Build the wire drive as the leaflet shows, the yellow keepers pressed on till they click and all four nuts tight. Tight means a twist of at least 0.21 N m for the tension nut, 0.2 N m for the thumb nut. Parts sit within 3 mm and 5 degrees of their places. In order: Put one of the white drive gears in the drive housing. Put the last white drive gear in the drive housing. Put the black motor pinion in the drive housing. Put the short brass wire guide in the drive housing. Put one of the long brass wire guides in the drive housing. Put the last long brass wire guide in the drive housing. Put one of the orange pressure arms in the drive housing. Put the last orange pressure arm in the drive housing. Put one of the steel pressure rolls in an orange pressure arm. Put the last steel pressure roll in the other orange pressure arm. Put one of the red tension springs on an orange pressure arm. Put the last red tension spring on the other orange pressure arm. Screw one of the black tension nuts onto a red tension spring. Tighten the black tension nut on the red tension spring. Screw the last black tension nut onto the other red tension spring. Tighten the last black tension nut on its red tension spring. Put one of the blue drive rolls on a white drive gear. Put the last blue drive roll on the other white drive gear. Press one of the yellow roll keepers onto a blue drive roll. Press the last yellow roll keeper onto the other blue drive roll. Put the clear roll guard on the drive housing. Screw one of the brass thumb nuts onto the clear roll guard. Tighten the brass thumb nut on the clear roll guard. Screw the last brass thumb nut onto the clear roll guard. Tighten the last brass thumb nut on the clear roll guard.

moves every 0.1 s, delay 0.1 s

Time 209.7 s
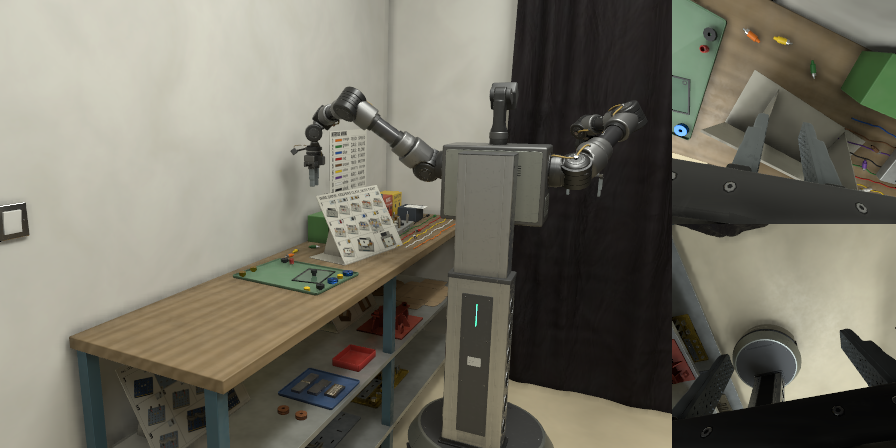C511 R757588835500600500591500459110e768506777 L472577819500600500529500596033e509493765

L504499503 B475499537
L503499503 B485499521
R502501501 L502500504
R503502502 L503500505
hold
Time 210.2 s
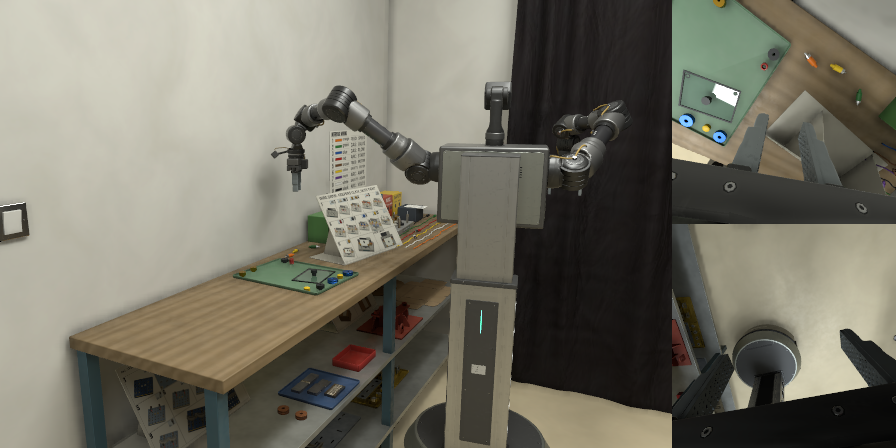C511 R745588836500600500594500467110e762506779 L462577795500600500520499598033e504493750

L501499501
hold
hold
hold
hold
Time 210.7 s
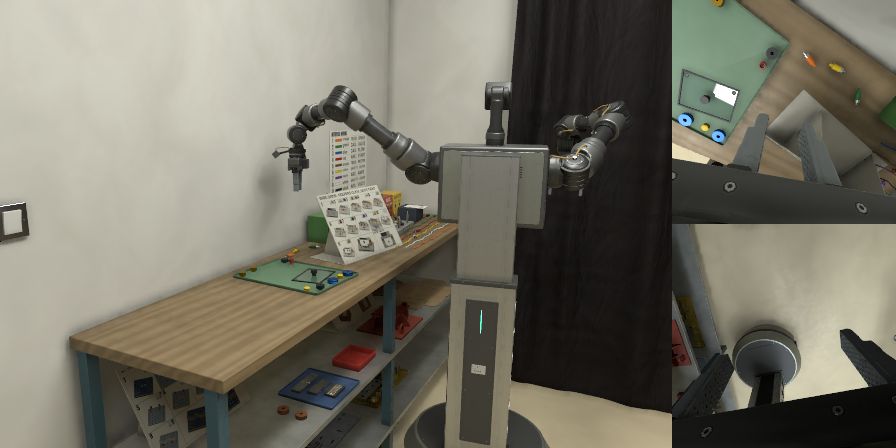C511 R745588837500600500594500467110e762506779 L462577796500600500520500598033e504493750

hold
hold
hold
L496509494500503500500
L492519489500506500500
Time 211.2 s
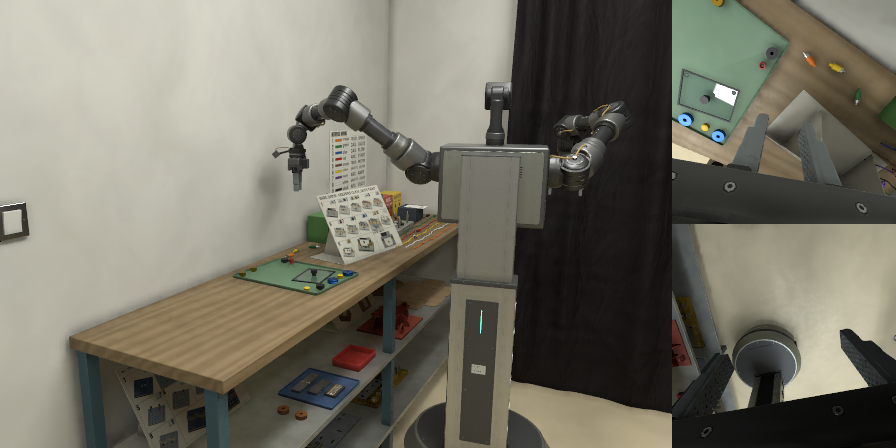C511 R746588837500600500594500467110e762506779 L462577796500600500520500598033e504493750

L488534481500509500500
L486544474500512500500
L489553473500512500500
L493557477500510500500
L497561486
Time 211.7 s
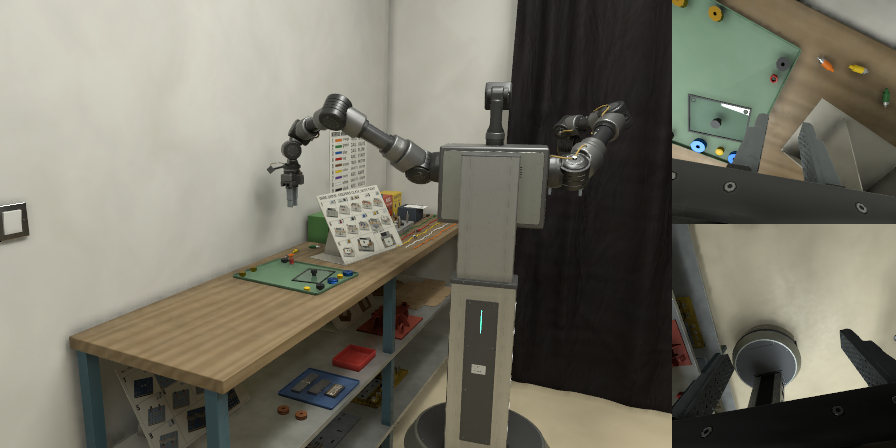C511 R745588837500600500595500467110e762506779 L457597785501600500537500593033e498505744

L499562494500503501500
L500562498
L500560499
L500553499
L500543499e490530504
